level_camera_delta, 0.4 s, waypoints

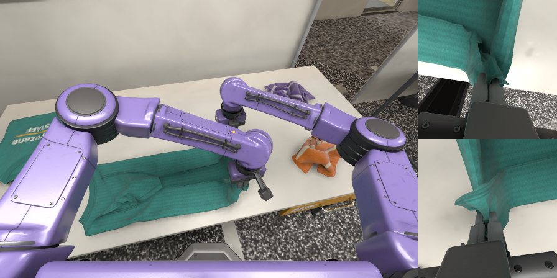R 73 558 420, 0 100 0, -98 0 -20, 8. L 104 562 227, 1 100 0, 98 -1 20, 6. Base. Head 0 54. Camera 1462, 0 81 58, 100 0 0

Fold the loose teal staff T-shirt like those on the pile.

R454444490500500500498 L455445491499500501501 E500500
